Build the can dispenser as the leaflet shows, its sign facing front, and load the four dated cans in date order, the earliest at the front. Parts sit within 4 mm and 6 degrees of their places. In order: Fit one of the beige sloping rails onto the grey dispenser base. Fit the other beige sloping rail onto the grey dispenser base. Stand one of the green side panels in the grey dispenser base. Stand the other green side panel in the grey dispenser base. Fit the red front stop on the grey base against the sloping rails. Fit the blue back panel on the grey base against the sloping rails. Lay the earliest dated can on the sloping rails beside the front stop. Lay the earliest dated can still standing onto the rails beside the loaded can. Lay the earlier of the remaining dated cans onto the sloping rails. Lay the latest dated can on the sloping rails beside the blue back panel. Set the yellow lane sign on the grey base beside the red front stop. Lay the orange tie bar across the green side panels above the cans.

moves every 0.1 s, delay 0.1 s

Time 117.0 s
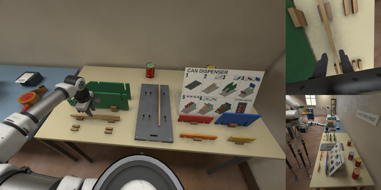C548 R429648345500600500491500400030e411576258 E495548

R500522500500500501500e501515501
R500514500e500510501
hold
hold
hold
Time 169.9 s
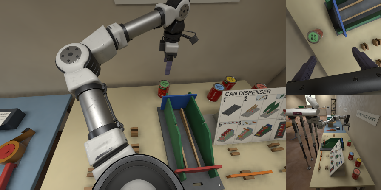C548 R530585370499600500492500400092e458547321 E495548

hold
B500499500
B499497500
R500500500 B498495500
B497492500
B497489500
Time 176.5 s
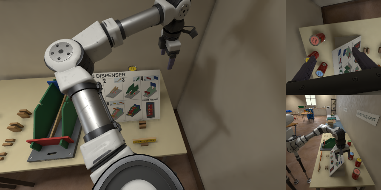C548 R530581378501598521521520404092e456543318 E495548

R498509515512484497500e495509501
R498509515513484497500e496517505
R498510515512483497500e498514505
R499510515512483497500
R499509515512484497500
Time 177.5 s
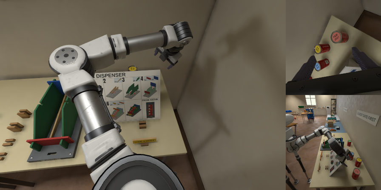C548 R529591393486579559571549450092e455548320 E495548

R497509514512484497500
R497509514512484497500
R497509513512484497500
R497509513512483497500
R496508513513483497500
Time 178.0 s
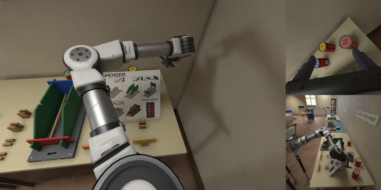C548 R527595400472567569584552483092e461550324 E495548

R497508512513484497500
R497509512512484497500e519506510
R497509512512484497500
R497509512512484497500
R497509511512484497500
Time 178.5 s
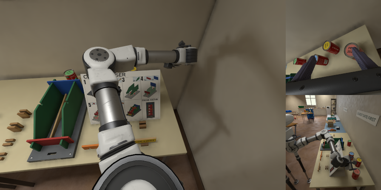C548 R526599407455554572586547519092e470554329 E495548

R497509511512484497500e524508509
R497509510512484497500e526504508
R498508511512484497500e529500507
R498510511512484497500e531502507
R497511510512483497500e532503506
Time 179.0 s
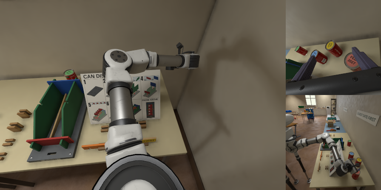C548 R524604412438542566578535551092e483557333 E495548

R497512509512483497500e532506505
R498513510512484497500e533508504
R498515510512484497500e532515504
R498518510512484497500e530524504
R498524509512484497500
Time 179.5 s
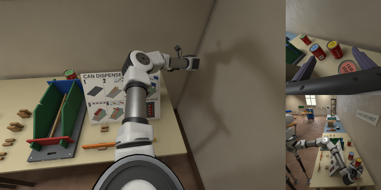C548 R523610418422532554561517577092e499561336 E495548

R498530509511485497500
R499534507509489498500
R499532504506493499500
R500521502503497499500
hold
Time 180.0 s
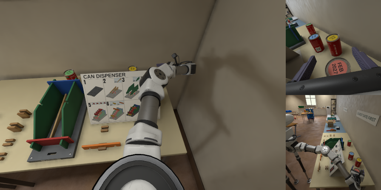C548 R522625421413527540542501591092e514578336 E495548

R500500500
hold
hold
R499510500500500501500
R499520499
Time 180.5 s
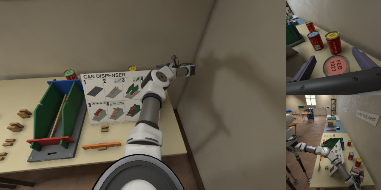C548 R522627422413528540542500591092e515580336 E495548

R499531499
R500534500500501501500
R500535500
R501532500
R500526500
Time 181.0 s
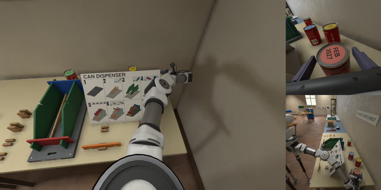C548 R522639421412526541542500591092e519589335 E495548

R501519500
R500510500
hold
hold
hold
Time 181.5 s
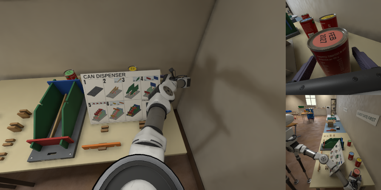C548 R522649421413526541542500591092e522596333 E495548

R499500500500500500460
R500500500500500500460
R500500500500500500460
hold
R500500500500500500460
R500500500500499500490
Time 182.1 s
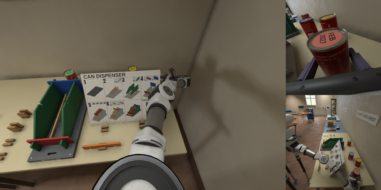C548 R522649421413526541542500591074e522596333 E495548

R500492500499500500490
R500479500498502500490
R499460501495505501500
R498446500492508502500
R497439499489511502500
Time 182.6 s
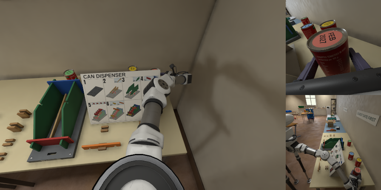C548 R522639421414528543546505588074e517589335 E495548

R495438497487513502500
R492440495486514503500
R489442493486514503500
R487445491486514503500
R485448489486514503500
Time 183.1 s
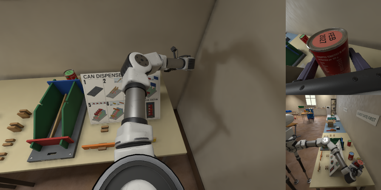C548 R518611419424537554564526572074e497562336 E495548

R482452487486514503500
R479456485486514503500e457465478
R476460483485514503500e452476477
R473464481485514503500e448489477
R470468479486514503500e446498476
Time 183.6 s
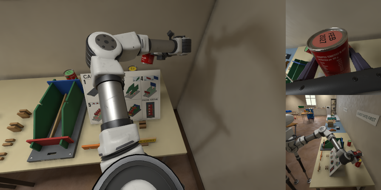C548 R508589412437548561577545545074e475542326 E495548

R467472476486514503500e448499473
R464475474486514502500e449502470
R462478473486514502500e451501466
R459483471486514503500
R456487468485514503500e455504459
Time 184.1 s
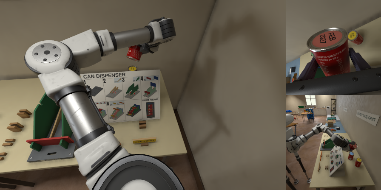C548 R491576399450561561582555512074e449542312 E495548

R454491466485514502500e455514459
R452495465486513502500e458515456
R451497465487513502500
R451500465487512502500
R451502465488512502500
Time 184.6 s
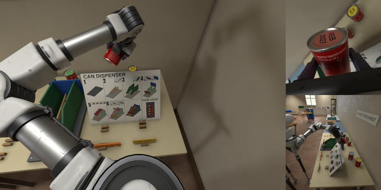C548 R467573382461574555579558478074e428545290 E495548

R451505464488512502500
R451506464488511502500
R452505464488511502500e485507452
R452505464488511502500e489505453
R452505464489511502500
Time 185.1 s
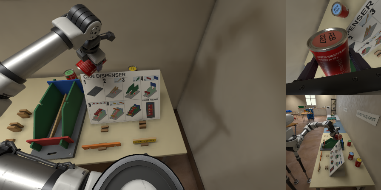C548 R443576364469583546569553451074e416551265 E495548

R452505464489511502500
R452505464488512503500
R451505464488512503500
R452505464488512502500
R452507464488511502500
